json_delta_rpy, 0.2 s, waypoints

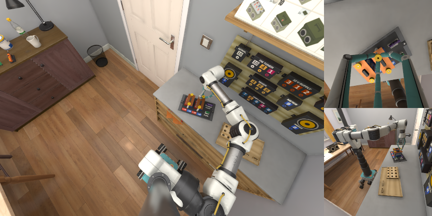R 655 96 119, 1 -3 -100, -71 -71 1, 18, tips 0 -15 198, 13 8 199, -13 8 199. Base. Camera 52 36 1044, 31 26 -92, 63 -77 0

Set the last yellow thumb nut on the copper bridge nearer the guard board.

{"arm": {"position": {"x": 3.8, "y": 6.0, "z": -5.7}, "rotation": {"roll": 0.0, "pitch": -0.6, "yaw": 2.1}, "grip": 0.02, "thumb": {"thumb_x": 0.0, "thumb_y": 8.9, "thumb_z": -3.3}, "index": {"index_x": -14.9, "index_y": -7.8, "index_z": -5.8}, "middle": {"middle_x": 13.4, "middle_y": -6.7, "middle_z": -4.9}}, "base": {"forward": 0.0, "left": -0.2, "turn_left": 0.0}}
